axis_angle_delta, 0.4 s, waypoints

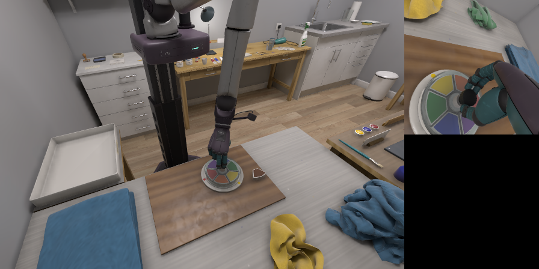R 465 27 94, 0 -1 -100, 72 -69 0, 25, tips 16 26 124, 24 67 125, 6 66 125, -10 43 56, -22 42 51. Base. Camera 849 -267 638, -68 36 -64, 50 87 -3

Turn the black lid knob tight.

position: 0.2 0.0 0.0; rotation: 0.00 -0.01 -1.00 46.0; gripper: 1.0; thumb: 0.1 1.5 -0.4; index: -0.1 -0.7 -0.2; middle: 0.0 -0.6 -0.3; ring: 0.0 -0.1 0.0; little: 0.0 0.0 0.0
base: 0.0 0.0 0.0
